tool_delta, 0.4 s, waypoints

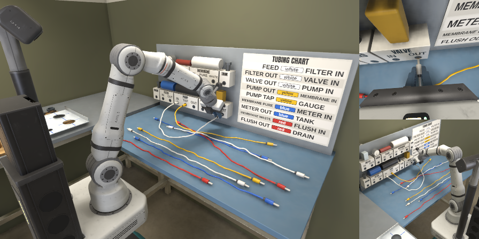R 190 438 1044, 40 79 46, 75 1 -66, 13. Camera 531, -1 40 92, 100 2 0

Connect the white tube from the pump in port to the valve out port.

R508500507500500500487
